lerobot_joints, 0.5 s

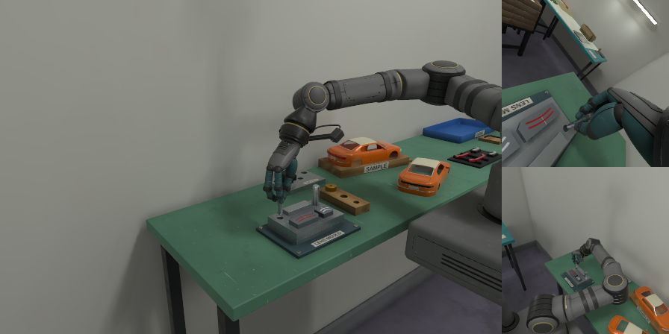R joints 28 79 88 102 -57 51 -37, 386 309 84, -2 6 -100, -20 98 6, 4, tips 13 31 104, 20 46 105, 5 48 105. Torso joints 514. Base. Camera -155 762 413, 77 -54 -35, -58 -81 -2
{"j1.pos": 28.3, "j2.pos": 79.4, "j3.pos": 87.9, "j4.pos": 102.3, "j5.pos": -56.5, "j6.pos": 51.2, "j7.pos": -37.1, "grip.pos": 4, "thumb_x.pos": 12.6, "thumb_y.pos": 30.9, "thumb_z.pos": 103.8, "index_x.pos": 20.2, "index_y.pos": 45.8, "index_z.pos": 105.0, "middle_x.pos": 4.5, "middle_y.pos": 48.3, "middle_z.pos": 104.9, "t1.pos": 513.5, "forward.pos": 0.0, "left.pos": 0.0, "turn_left.pos": 0.0}

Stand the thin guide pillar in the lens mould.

{"j1.pos": 29.2, "j2.pos": 81.4, "j3.pos": 87.1, "j4.pos": 103.4, "j5.pos": -58.1, "j6.pos": 49.6, "j7.pos": -37.6, "grip.pos": 0, "thumb_x.pos": 13.9, "thumb_y.pos": 39.4, "thumb_z.pos": 101.0, "index_x.pos": 19.0, "index_y.pos": 41.3, "index_z.pos": 103.4, "middle_x.pos": 4.5, "middle_y.pos": 43.7, "middle_z.pos": 103.0, "t1.pos": 513.5, "forward.pos": 0.0, "left.pos": 0.2, "turn_left.pos": 0.0}
